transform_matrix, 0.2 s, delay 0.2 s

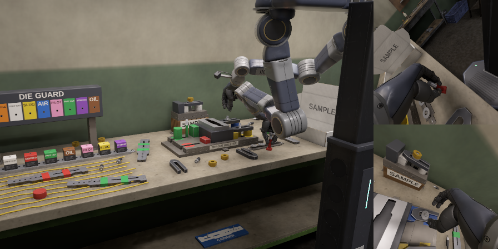R 562 35 154, 0 0 -100, 97 -26 0, 36, tips 15 21 124, 24 72 125, 7 73 125, -10 40 66, -21 39 59. L 274 15 66, 0 0 -100, 29 96 0, 3, tips 15 -37 124, 25 -55 125, 6 -55 125, -10 -40 62, -21 -40 56. Base. Camera -776 953 518, 85 -44 -27, -46 -89 1
right matrix: 0.262 0.965 -0.001 0.562 0.965 -0.262 -0.003 0.035 -0.003 0.000 -1.000 0.154; gripper: 0.036; thumb: 0.015 0.021 0.124; index: 0.024 0.072 0.125; middle: 0.007 0.073 0.125; ring: -0.010 0.040 0.066; little: -0.021 0.039 0.059
left matrix: -0.957 0.289 -0.004 0.274 0.289 0.957 0.002 0.015 0.004 0.001 -1.000 0.066; gripper: 0.003; thumb: 0.015 -0.037 0.124; index: 0.025 -0.055 0.125; middle: 0.006 -0.055 0.125; ring: -0.010 -0.040 0.062; little: -0.021 -0.040 0.056
base: 0.000 0.000 0.000

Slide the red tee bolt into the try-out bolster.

right matrix: 0.262 0.965 -0.001 0.562 0.965 -0.262 -0.004 0.035 -0.004 0.000 -1.000 0.154; gripper: 0.037
left matrix: -0.990 0.143 -0.005 0.308 0.143 0.990 0.002 0.078 0.005 0.002 -1.000 0.095; gripper: 0.000; thumb: 0.016 -0.047 0.121; index: 0.023 -0.050 0.124; middle: 0.006 -0.050 0.124; ring: -0.010 -0.041 0.058; little: -0.021 -0.041 0.052
